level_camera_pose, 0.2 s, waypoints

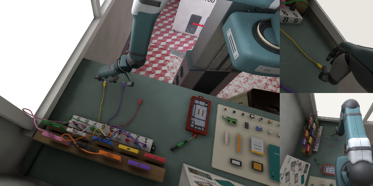R -106 754 436, -10 99 7, -99 -10 5, 10, tips 17 30 107, 18 65 108, 7 43 74. Base. Camera 1599, 7 89 45, 100 -7 0
R473689359490599507401490505010t500500500i500500500m500500500 B500500500

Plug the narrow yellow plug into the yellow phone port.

R471690361490599511401490502010t500499499
